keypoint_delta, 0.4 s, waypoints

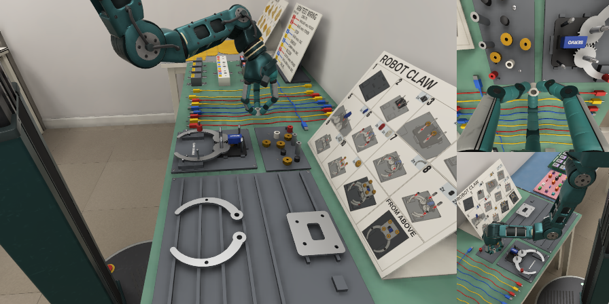R 82 361 719, 1 100 1, -89 1 45, 12, tips 0 -13 152, 13 8 152, -12 7 152. Base. Camera 446, -1 58 81, 100 2 0

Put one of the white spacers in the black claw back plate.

R421495461488500505508500491t500507496i489493494m510495495 B500500500
